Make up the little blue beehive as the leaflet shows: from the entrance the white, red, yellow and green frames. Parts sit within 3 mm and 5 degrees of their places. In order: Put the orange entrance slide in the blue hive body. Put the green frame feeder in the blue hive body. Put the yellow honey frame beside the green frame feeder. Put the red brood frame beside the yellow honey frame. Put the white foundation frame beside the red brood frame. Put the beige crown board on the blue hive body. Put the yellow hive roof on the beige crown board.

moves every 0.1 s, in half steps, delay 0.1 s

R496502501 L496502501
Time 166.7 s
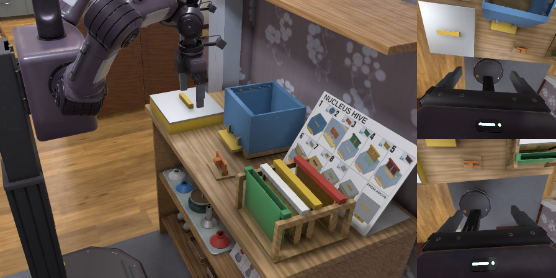C532 R492638524500600500543500410110e455563456 L487636605500600500543500410110e411563620

B499497502
B498490506
B495479511
B493469516
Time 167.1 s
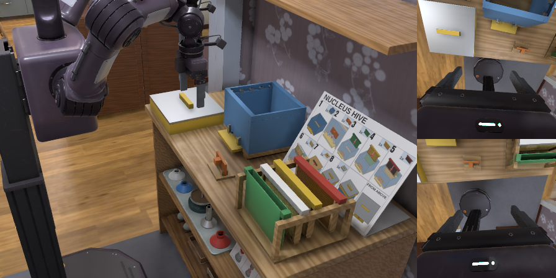C532 R492638524500600500544500410110e456563455 L487636604500600500544500410110e411563619

R501502489 B491461521
B490454525
B489448528
B488445530
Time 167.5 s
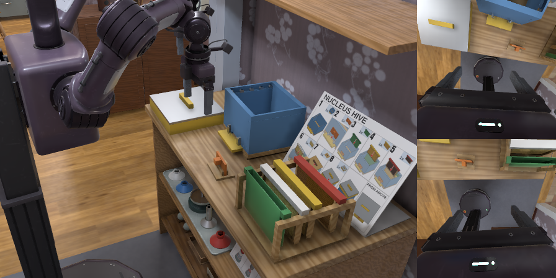C532 R497638512500600500550500413110e465563443 L486636592500600500550500413110e410563604

B488444531
B488444531
B489446529
B489450527
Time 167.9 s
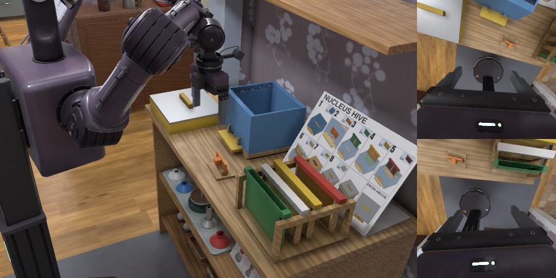C532 R505638498500600500558500419110e479563427 L487636577500600500558500419110e409563581

B490457524
B492465520
B494473514
B496482509
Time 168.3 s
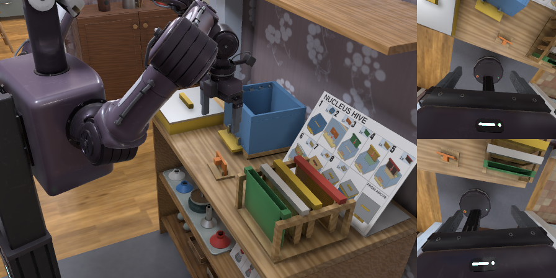C532 R512638488500600500564500423110e492563416 L488636566500600500563500423110e410563564

hold
hold
hold
hold
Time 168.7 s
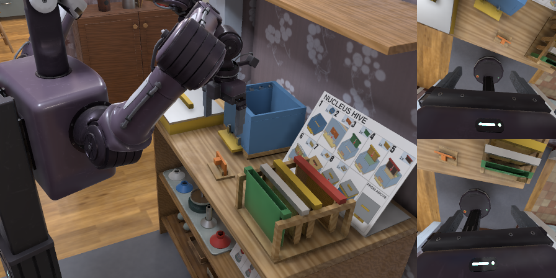C532 R513638487500600500564500423110e495563413 L488636564500600500564500423110e411563560

hold
hold
hold
hold
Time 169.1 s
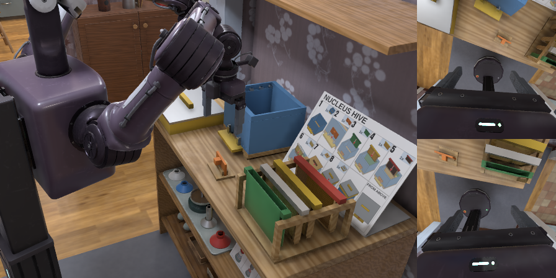C532 R513638487500600500564500423110e495563413 L488636564500600500564500423110e411563560

hold
L501520497501502497460
L508542493505506494460
L518566490507510489460
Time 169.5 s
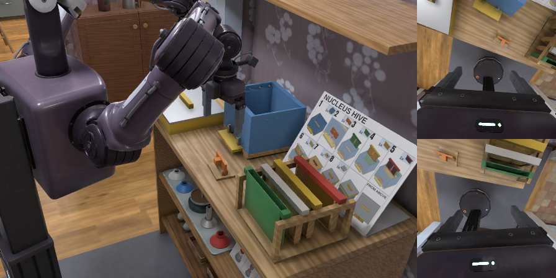C532 R513638487500600500564500423110e495563413 L489639564501600501563500423110e411564561

L524584488508514487500
L526594488508514487460
L527594485510514484460e525556540
L526594483510514484473e528564542
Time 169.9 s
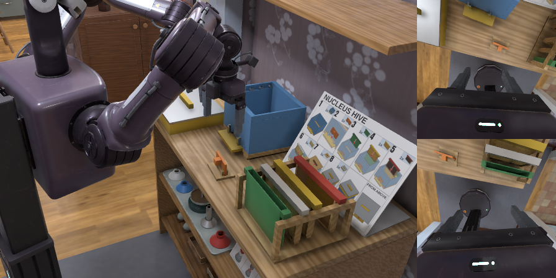C532 R513638487500600500564500423110e495563413 L495657561510599507555500417067e414571568

L527594485508514485500e527554527
L527592485508516485500e528554523
L526592483508516485500e528562523
L527592485507514483500e528558514
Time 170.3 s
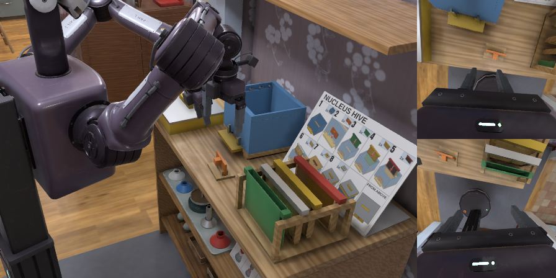C532 R513638487500600500564500423110e495563413 L502680557523596512544500410044e422587576

L527592485507514483500
L524586484506514486500e524562511
L521576487504512486500e518574517
L516556491503510489500e509564516
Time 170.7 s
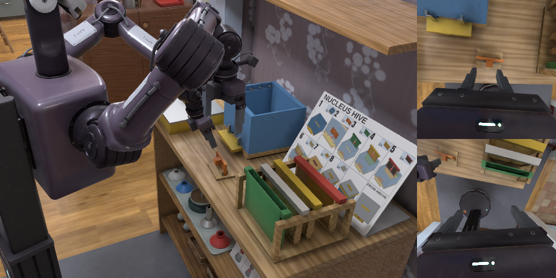C532 R513638487500600500564500423110e494563413 L508699554535593513535500406044e427601579

L509538495502506493500e505542509
L503520497503502495500
hold
hold
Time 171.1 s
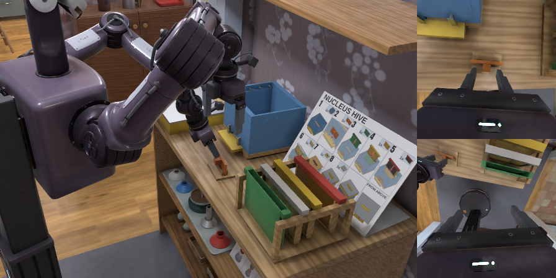C532 R513638487500600500564500423110e495563412 L510704553539591513532500405044e428607580

hold
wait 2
L496502501
hold
hold
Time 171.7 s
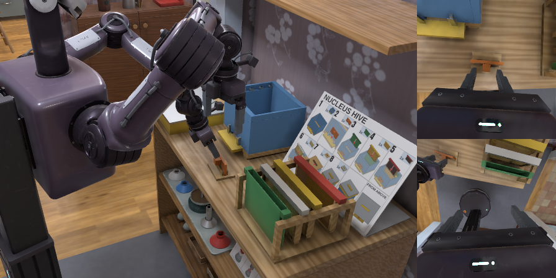C532 R513638487500600500564500423110e495563413 L510704553539591513532500405044e427607580

hold
L500516500498502501500
L503532501
L505540503
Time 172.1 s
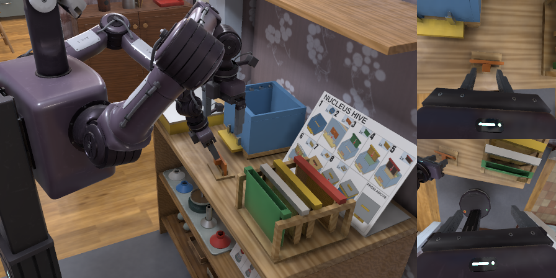C532 R513638487500600500564500423110e495563413 L511708553539591512532499405044e428609580

L505542503
L503538503
L500530500e510512493
L500516500
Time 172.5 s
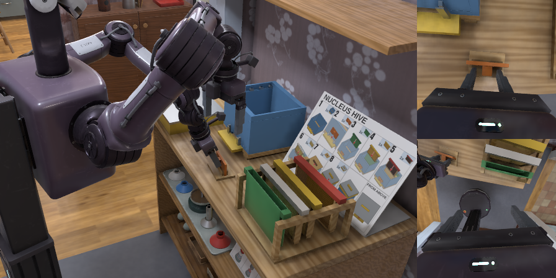C532 R513638487500600500564500423110e495563413 L512715554539591512532499405044e430613579

hold
hold
L497500499500500500460
L497500499500500500460
L498500501500500500460
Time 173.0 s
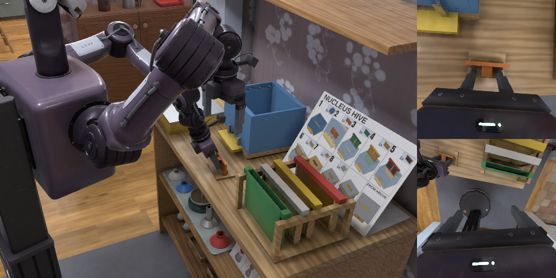C532 R513638487500600500564500423110e494563413 L512716554539591512531500405044e431614578

hold
L498500501500500500471
hold
hold
hold
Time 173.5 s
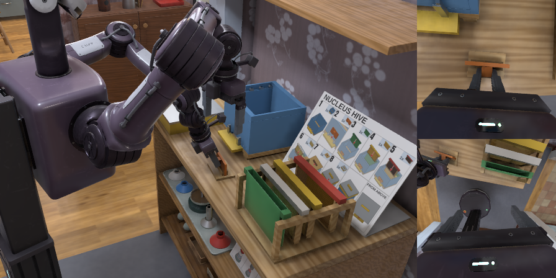C532 R513638487500600500564500423110e494563413 L512716554538592512531500405021e431614578

L497480499
L497458505501500497500
L502448533502498499500
L509448562
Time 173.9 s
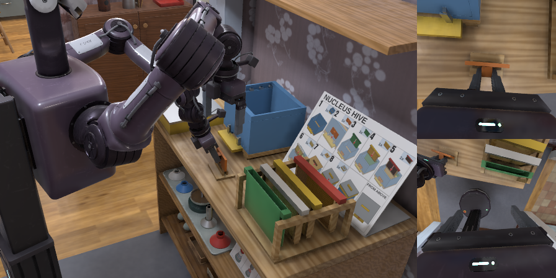C532 R513638487500600500564500423110e494563413 L512710555539591513532500405021e429611579

L513456582500498500500e475474514
L514464592e480478510
L515466596499498498500
L515468594
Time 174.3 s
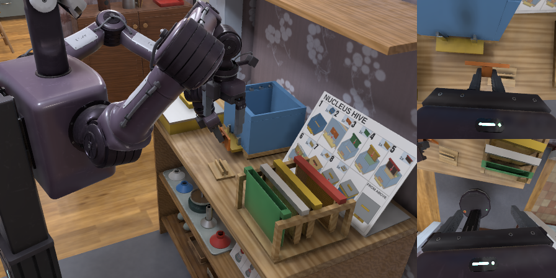C532 R513638487500600500564500423110e495563413 L516700576539591513533500406021e423605583

L512470586502498499500
L510472579502498499500
L508478558500498500500
L504486539
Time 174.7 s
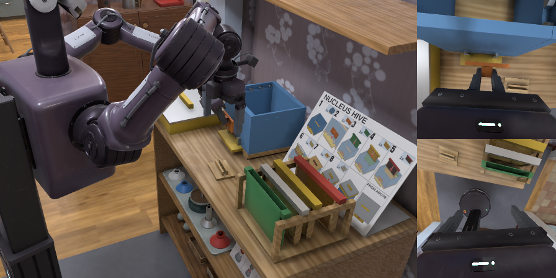C532 R513638487500600500564500423110e495563412 L519693593539591514534500406021e421605584

L502494518
hold
hold
hold
hold
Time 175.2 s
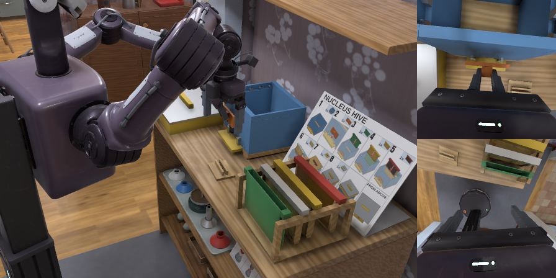C532 R513638487500600500564500423110e495563412 L520693596539591514534500406021e421605584

hold
L497502499e506494494
hold
hold
L497500499
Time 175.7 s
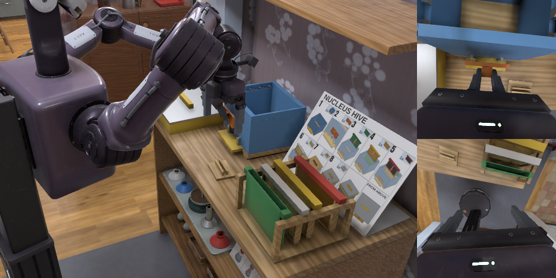C532 R513638487500600500564500423110e494563412 L520693596539591514534500406021e422604583

hold
hold
L507508502
L514516506
L519522507
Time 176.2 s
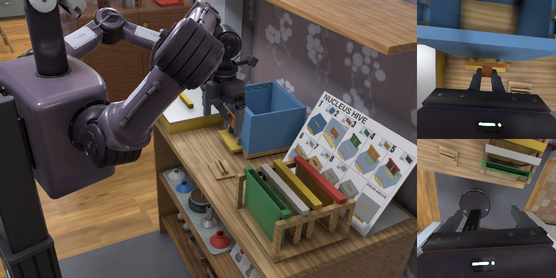C532 R513638487500600500564500423110e495563412 L521694596539591514535500406021e423605583

L521524506
L516522503
L507520502
L501512502
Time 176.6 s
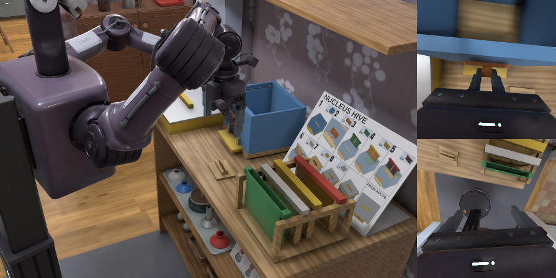C532 R513638487500600500564500423110e494563412 L526699597538591514534500406021e428610580

hold
hold
hold
L497508499
L500518500499500503500
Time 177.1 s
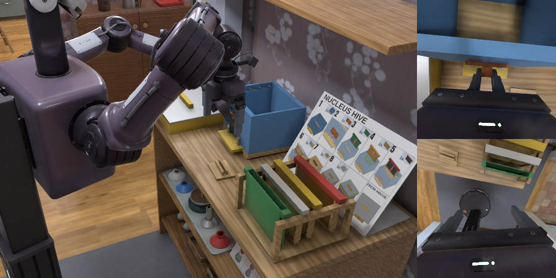C532 R513638487500600500564500423110e495563412 L526700598539591514535500406021e428610580

L500524500
L497524499
L497522499
L497522499
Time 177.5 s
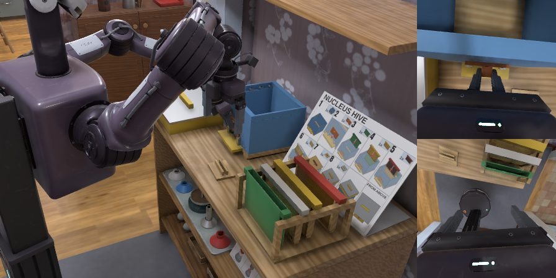C532 R513638487500600500564500423110e494563412 L526704598537592513534500406021e430613579

L497522499
L497522499
L496520499
L496520501500500500513
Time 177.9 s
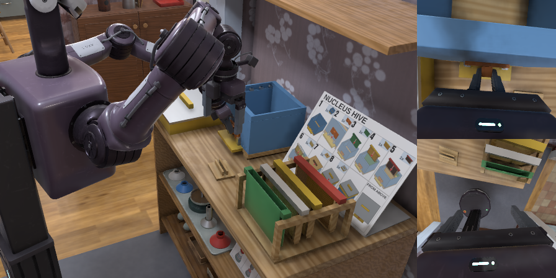C532 R513638487500600500564500423110e494563412 L526709598538592514534500406021e430616579

L498512501
hold
hold
hold
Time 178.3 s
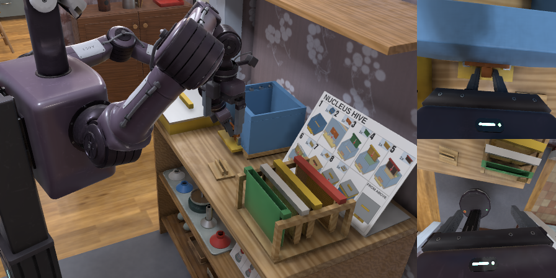C532 R513638487500600500564500423110e494563412 L526711598537592513534500406034e431618578

hold
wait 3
R510514497503488497460 L491482497
R523530493506474494460 L484462495e486466509
R536546489512460490460 L481436493
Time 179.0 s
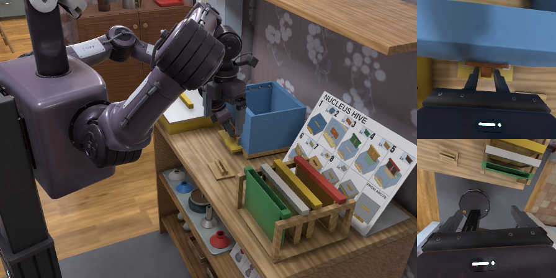C532 R514639487501600501567500426110e495564412 L525710597537592513534500406034e430617579

R548558485515448487500 L481420491
R554564485517444488500 L486418496
R555564487518444490460 L493426498500500500500
R553564488520442492460 L497444499e496468493
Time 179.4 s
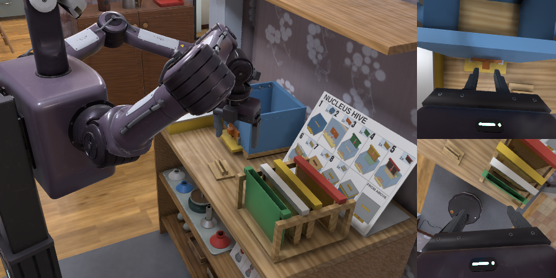C532 R526652484505599515592501460078e501575400 L522692596538592514534500406034e424604582

R551564488521442493463 L496462501
R548562487520444496500 L497482499
R546562486520444498500 L498494501
R542560487519446500500 L496502501
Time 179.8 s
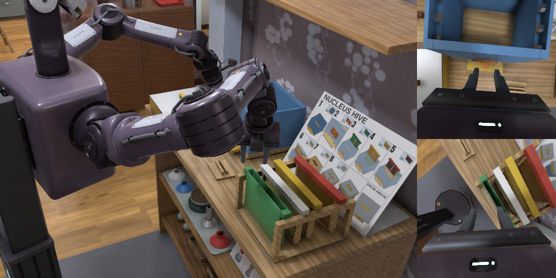C532 R536665482500596529600501498040e504586394 L522684596538592514534500406034e423601581

R538552488517452501500
R529540491513464502500
R517526493509476501500
R505512496504486499500
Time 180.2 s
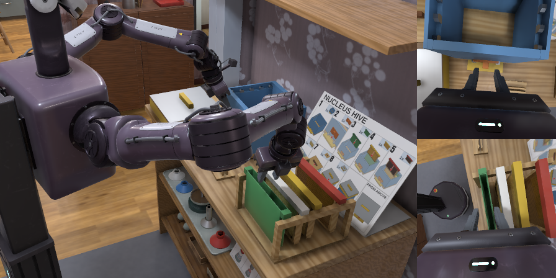C532 R546677479484591539594501535034e508592395 L522684596538592514534500406034e423601581

R497502499502496499500
hold
hold
hold
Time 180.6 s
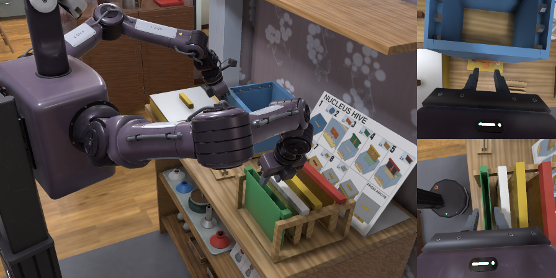C532 R546678479483590540592500539034e508592395 L522684596538592514534500406034e423601581

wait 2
R494502500
hold
R496500499
hold
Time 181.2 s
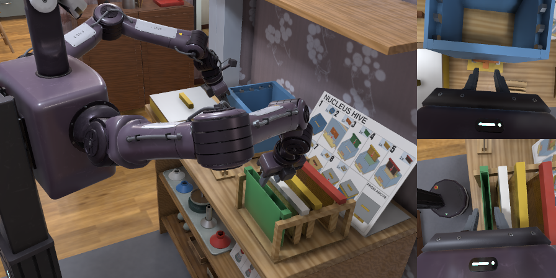C532 R546678479483590540592500539034e508592395 L522684596538592514534500406034e423601581

hold
R498516501
R498532501
R498540501
R498542501
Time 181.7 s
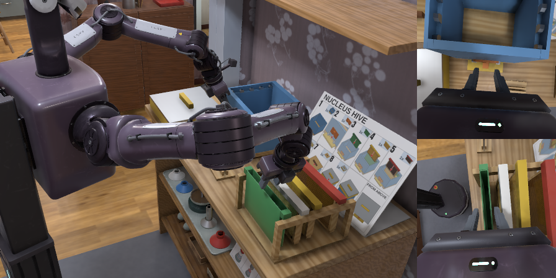C532 R546682479483590540592500539034e510593396 L522684596538592514534500406034e423601581

R496538499
R496528499
R497516499
hold
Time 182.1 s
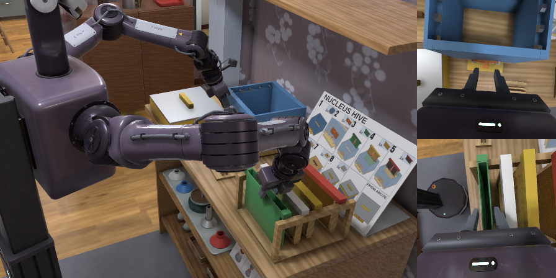C532 R546689479483590540592500539034e512595397 L522684596538592514534500406034e423601581

hold
R496500499500500500466
hold
hold
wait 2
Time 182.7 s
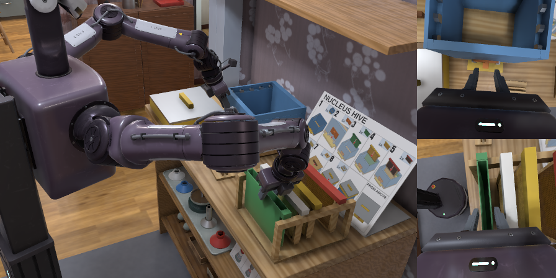C532 R546690479483590540592500539034e512595397 L522684596538592514534500406034e423601581

hold
hold
hold
R499480496499498498500 L496484499
R500454494 L496464499
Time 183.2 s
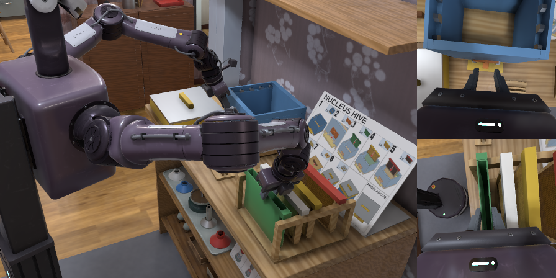C532 R546690479483590540592500539023e512595397 L522684596538592514534500406034e423601581

R499426496 L496448499
R497406497 L496442499
R497398497 L496452501
R497398499 L496468501
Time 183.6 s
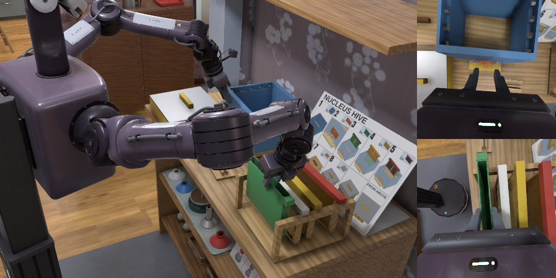C532 R547672478483590540592499540023e506589394 L522672596538592514534500406034e421595580

R497398503 L498484501
R499398503 Le506492492
R506410498501502496500
R515428493503506491500
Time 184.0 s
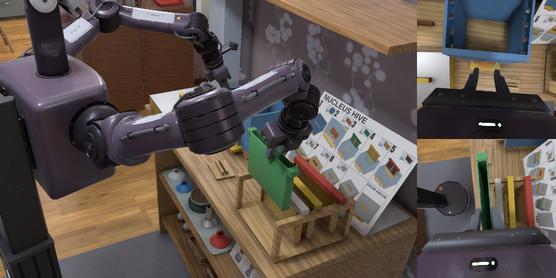C532 R547652478483590540592500539023e502582395 L522669596538592514534500406034e421594580

R522458491507512483500
R527484492511516474500
R529496491511516469500
R528498489509516470500
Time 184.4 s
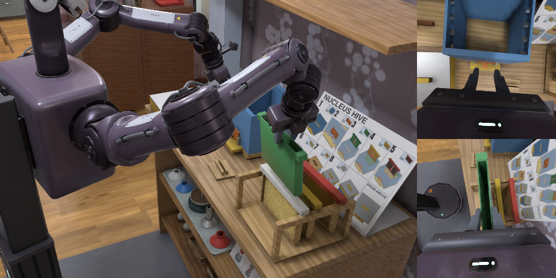C532 R553642477502589546594482530023e498586387 L522669596538592514534500406034e421593579

R529500491508518470500
R527500492508518470500
R525498492506516473500
R522498491505514475500
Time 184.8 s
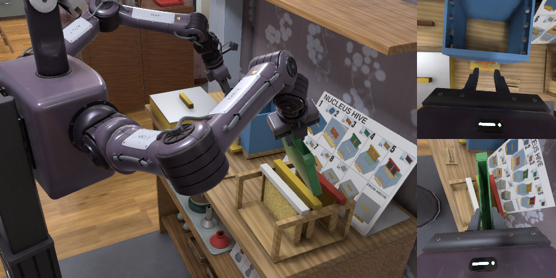C532 R559642475525583549591462517023e496594381 L522669596538592514534500406034e421593579

R516498491502510480500
R506498494502506487500
R501500497500504494500
R497500499
